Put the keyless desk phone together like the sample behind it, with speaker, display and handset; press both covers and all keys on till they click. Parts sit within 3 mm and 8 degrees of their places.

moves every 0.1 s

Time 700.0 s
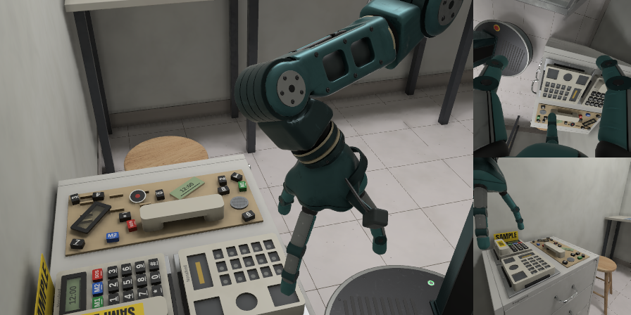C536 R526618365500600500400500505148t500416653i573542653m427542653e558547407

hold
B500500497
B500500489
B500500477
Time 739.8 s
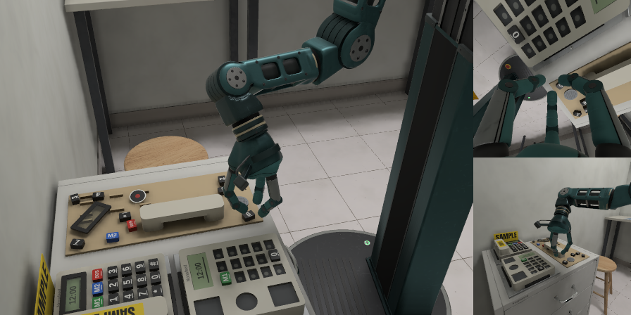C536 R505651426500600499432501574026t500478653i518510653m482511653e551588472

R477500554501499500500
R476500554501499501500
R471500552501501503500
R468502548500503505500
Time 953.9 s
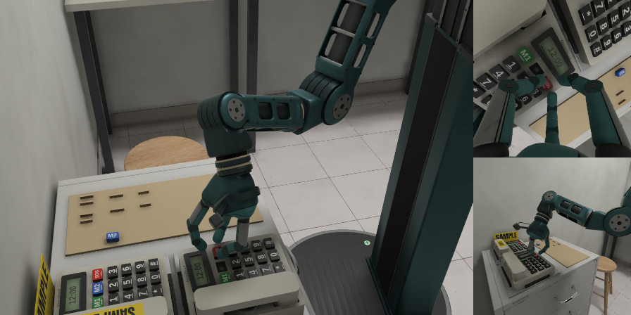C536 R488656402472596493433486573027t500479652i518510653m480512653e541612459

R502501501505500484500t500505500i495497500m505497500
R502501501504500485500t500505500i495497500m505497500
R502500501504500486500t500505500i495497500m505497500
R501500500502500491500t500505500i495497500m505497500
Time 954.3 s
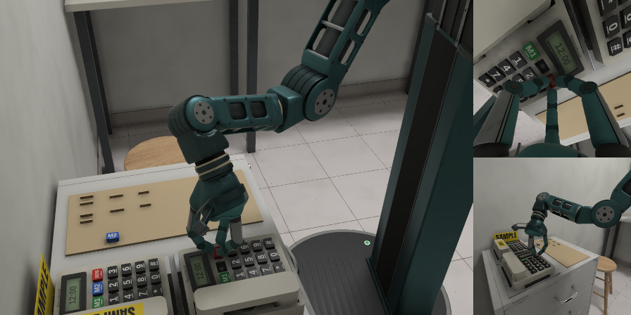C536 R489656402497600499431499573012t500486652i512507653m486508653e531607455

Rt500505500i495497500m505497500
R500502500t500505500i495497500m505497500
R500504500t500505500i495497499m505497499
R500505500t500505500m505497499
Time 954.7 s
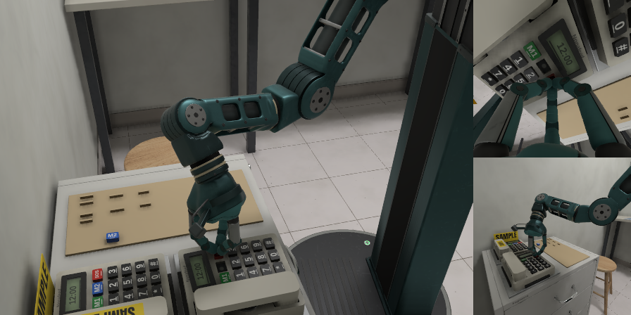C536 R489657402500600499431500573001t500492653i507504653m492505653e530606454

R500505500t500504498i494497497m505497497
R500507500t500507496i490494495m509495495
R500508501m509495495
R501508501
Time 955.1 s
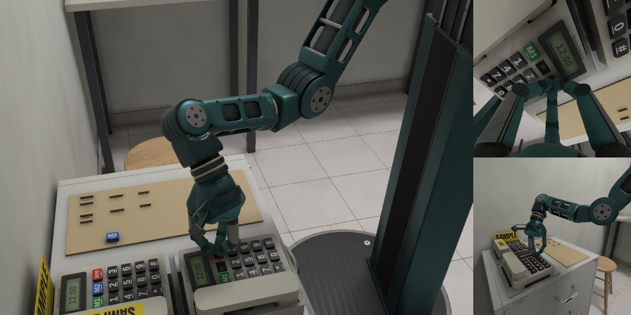C536 R489657402499600499431500573000t500493653i506503653m493504653e530606454

hold
R501507501501500499500
hold
hold
R502499501
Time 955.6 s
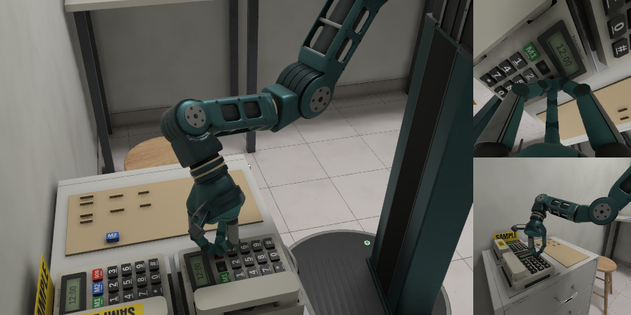C536 R489657402500600499431501573000t500493653i506503653m493504653e530606454

R500491502501502500500t500501498i496498497m503498497
R488484504500510500500t500492499i506503498m494503499
R477483508500519500500t500486500i513507499m488507500
R469489510500526500500
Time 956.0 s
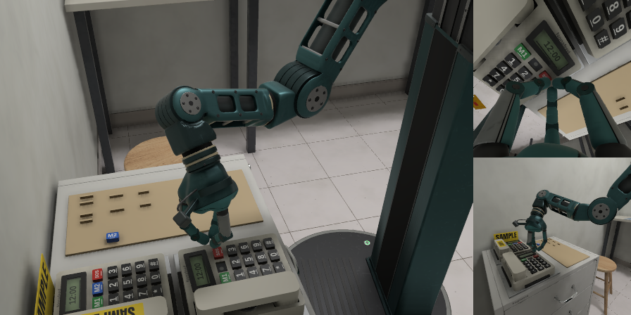C536 R484652404500600500443500582011t500485652i511506651m488507652e528605455

R464497512500530500500i509505501
R463500512500532500500
R463500511500532500500t500499500
R463500512500531500500
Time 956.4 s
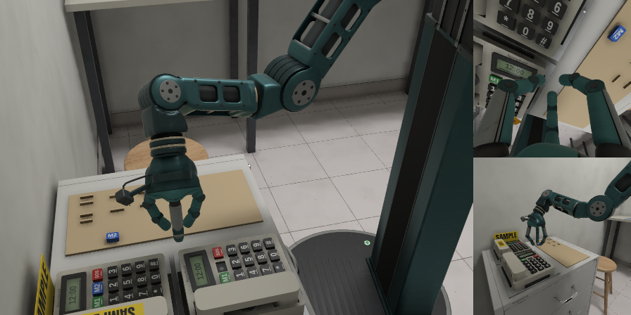C536 R469651410501600500487500599027t500478653i519511652m481511653e523603458

R463500512500531501500
R463500512500532501500
R464500512500531501500
R463500512500531501500
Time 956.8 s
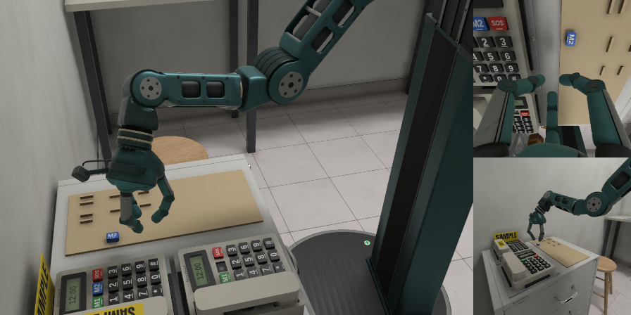C536 R454651415501600500529500596028t500478653i519511652m481511653e518600459

R464501511501531501500
R466506511501530501500
R470511510500526501500
R481514506500516501500
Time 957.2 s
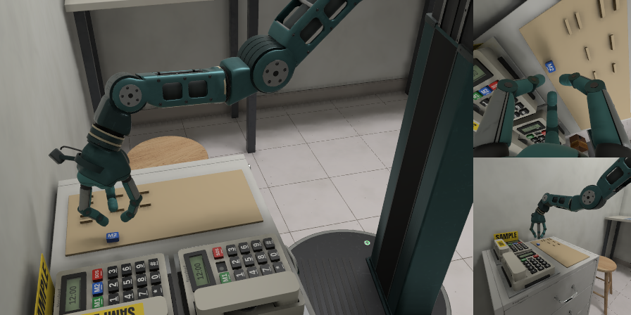C536 R437654421501600500572500569028t500478653i519511652m481511653e511593458

R493515502500506501500
R499510500
R501503500500500500500
hold
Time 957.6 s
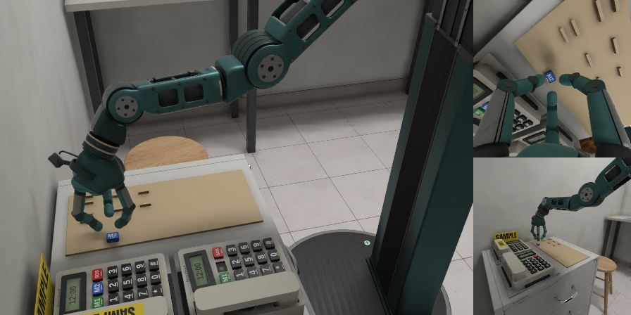C536 R435658421500600500576500565028t500478653i519511652m481511653e509591458

hold
R500509502
R501517503
R501517502500501500500
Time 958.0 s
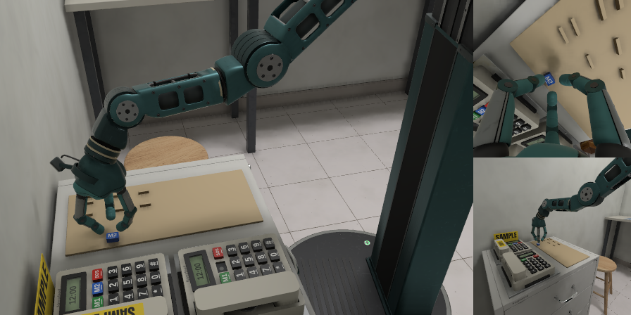C536 R436662422500600500576500565028t500478653i519511652m481511653e509591458

R500512501
R500506500
R500502500
hold
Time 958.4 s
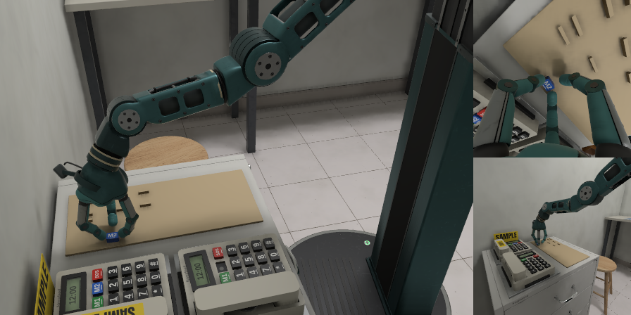C536 R436665422500600500576500565028t500478653i519511652m481511653e508590458

Rt500503500i498499500m503498500
Rt500505500i496498500m505497500
Rt500505500i496498500
Rt500505500i496498500m504498500
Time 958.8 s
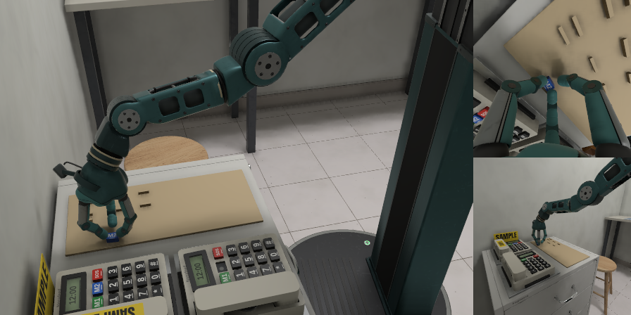C536 R436665422500600500576500565019t500482653i516509652m485509653e508590458

Rt500502499i498499499m503499499
Rt500504498i495497498m506497497
hold
hold
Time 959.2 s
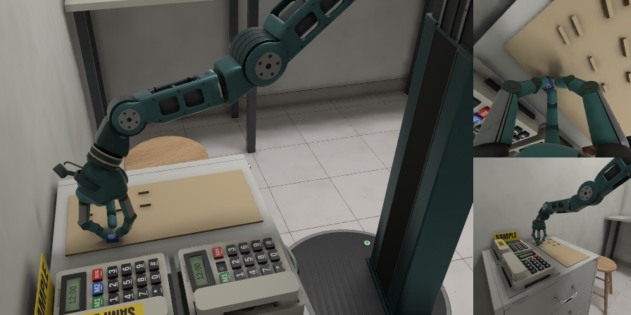C536 R436665422500600499576500565015t500483652i512507651m485508653e508590458

R500492500
R502482499501498500500
R510471495500490500500
R521466490500482500500
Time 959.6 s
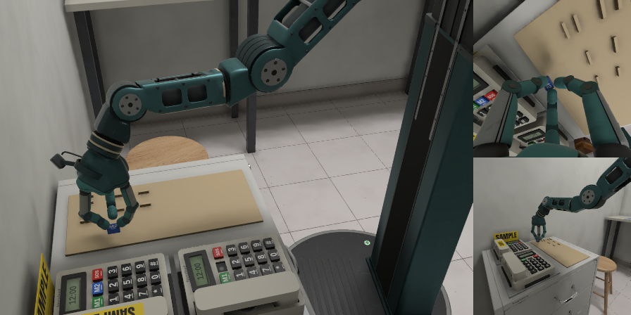C536 R439655421500600500569500572014t500483652i511506651m486508653e511593458

R530474486500474500500
R535486483500469499500
R536495481500467499500
R536499481500467499500
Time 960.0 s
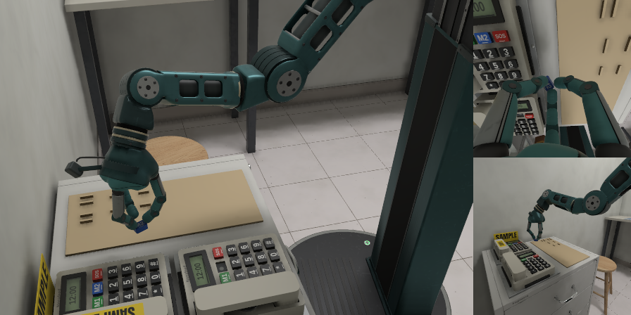C536 R452650414500600500536500593014t500483652i511506651m486508653e518599458

R537501482500467499500
R537500481500467499500
R537500481500467499500
R537500482500467499500
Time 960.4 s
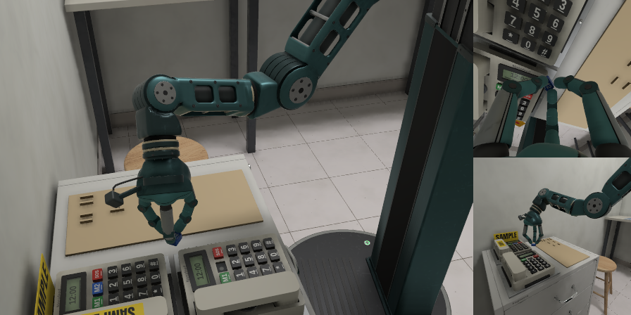C536 R468650405500600500486500599014t500483652i511506651m486508653e522601455

R536500482500467499500
R535501482500468499500
R534502483500469499500
R531504484500472499500
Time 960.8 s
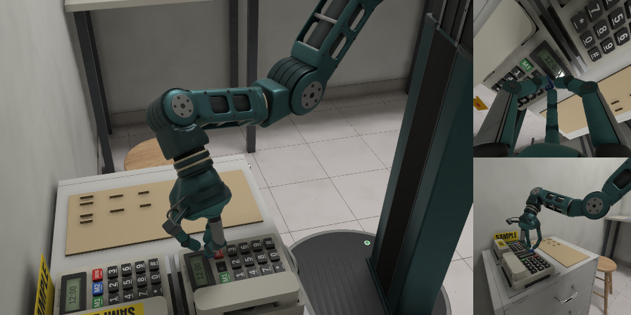C536 R485651396500600500436500577014t500483652i511506651m486508653e525601450

R520510490500482499500
R509514496500493499500
R502510499
R500504501500500500500
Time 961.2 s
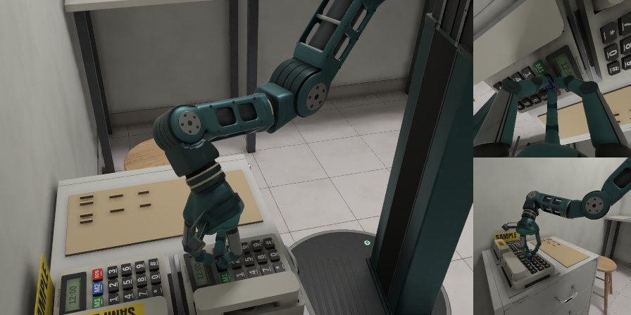C536 R489655394501600501428500569014t500483652i511506651m486508653e527601448

hold
hold
hold
hold
R500502500498501503500
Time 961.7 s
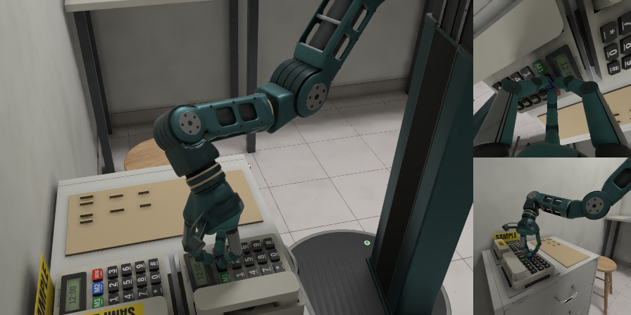C536 R489655394500600500428500569014t500483652i511506651m486508653e527601448

R501505500497502506500
R501505501498502504500
R500503501
R500502500t500502499i502501500m503498498
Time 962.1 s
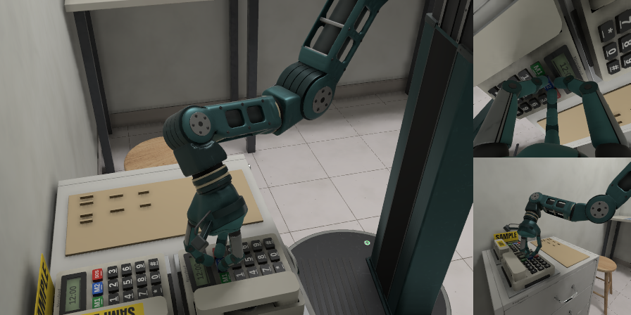C536 R489657395495600498430498571014t500483652i511506651m486508653e530604450

Rt500498499i506503501m498501499
Rt500495500i508505502m495503500
Rt500494501
Rt500496501
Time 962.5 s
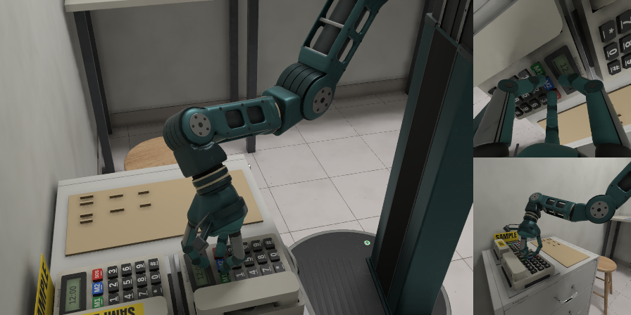C536 R489657394495600498430498571026t500478653i518511652m481511652e530604450

Rt500499500
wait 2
R500498500
R500497500t500503500i498499500m503499500
R502497500501500499500t500505500i496498500m504497500
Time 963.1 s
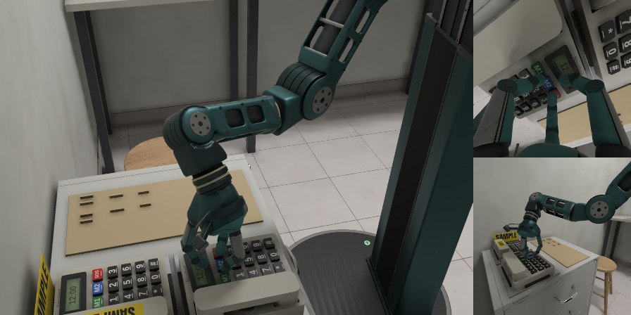C536 R489656394495600498430498571027t500478652i519511652m481511653e530604450

R504499501501500498500i496498500
R506500501501500497500t500505500i496497500m505497500
R505501501502500496500t500505500i496497500m505497500
R503500500t500505500i495497500m505497500
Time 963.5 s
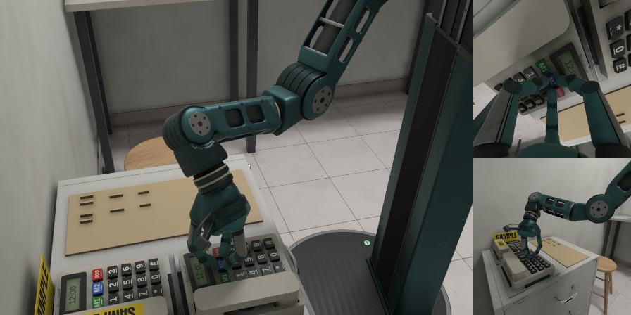C536 R491656395500600500430500571014t500485652i514508653m487508653e530603449

R501500500t500505500i495497500m505497500
R500502500t500505500i495497500m505497500
R500504500t500505500i495497500m505497500
R500505500t500505500i495497500m505497500
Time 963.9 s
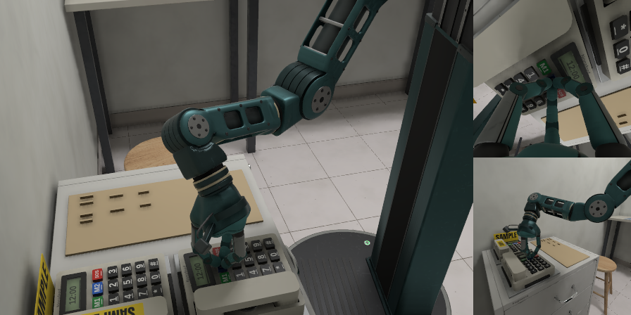C536 R491657395500600500429500571001t500491653i508505653m492504653e529603449

R500505501t500501500i498499499m503498499
R500507501t500505497i494496496m507496496
R500509500i493496496
Rt500505498
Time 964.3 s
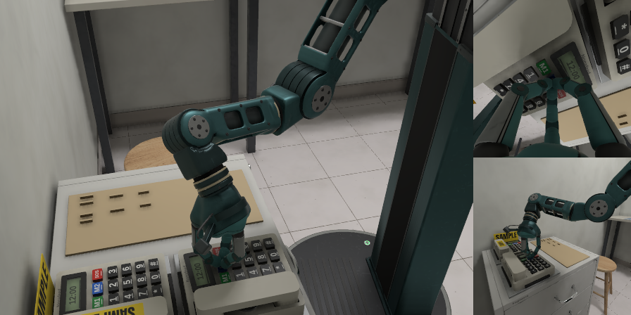C536 R491657395500600500429500571000t500492652i507504653m493504653e529603449

hold
hold
R500500500t500504498i495497497m506497497
R500491500t500501499i497499499m503498499
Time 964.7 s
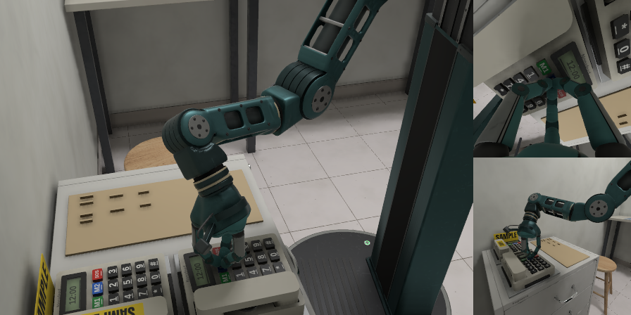C536 R491657395500600500429500571000t500492653i507504653m493504653e529603449

R501474500499500500500t500494500i505503500m495503500
R502459502497500502500t500487500i512507500m488507500
R503451503493502505500t500483500i515509500m484509500
R506452505490503508500t500481500i517510500m483510500
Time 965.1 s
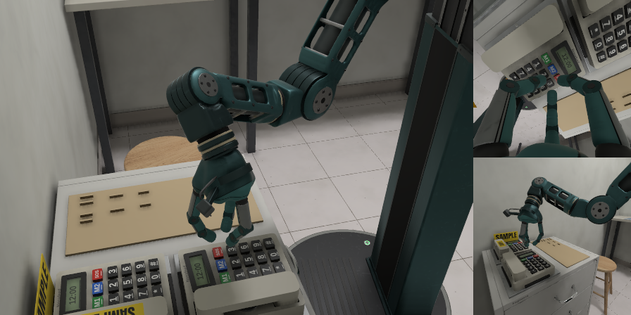C536 R492639395494600493431501572028t500477653i519511653m481511653e530604451

R513469515488501511500t500482500i517510500m483510500
R520488525487498512500t500482500i516510500m484509500
R519500523489498509500t500483500i516509500m484509500
R512504515493499506500t500483500i516509500m484509500
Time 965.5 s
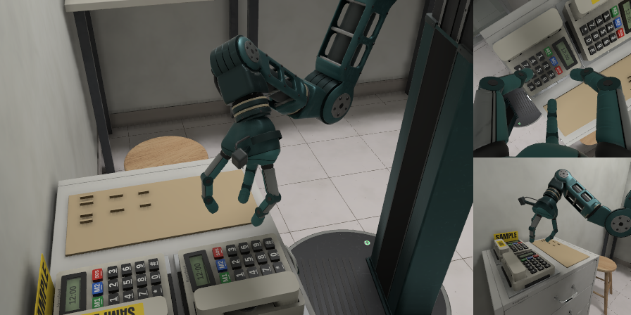C536 R499633403479595476429503571074t500454653i539522653m461522653e542614462

R505504506497500503500t500483500i516509500m484509500
Rt500486500i514508500m486508500
hold
hold
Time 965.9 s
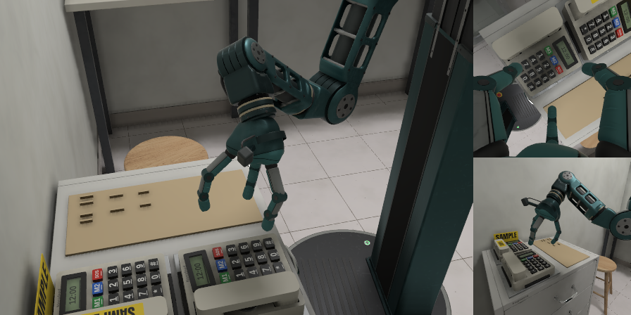C536 R500634404478594475430502571108t500438653i554531653m446531653e545615465

hold
hold
hold
R500500500
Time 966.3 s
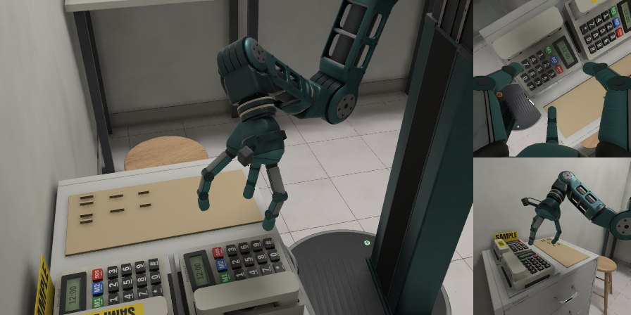C536 R500634404478594475430502571110t500437653i555532653m445532653e545615465

hold
hold
hold
hold
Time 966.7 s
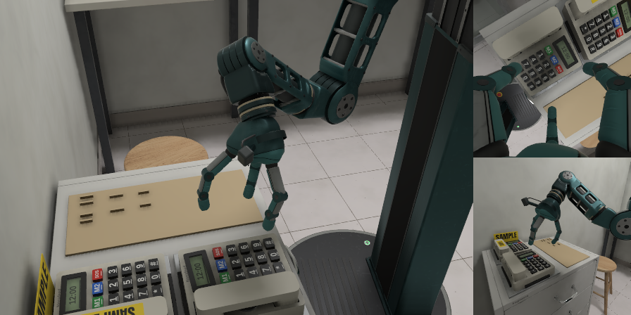C536 R500634404478594475430502571110t500437653i555532653m445532653e545615465

done
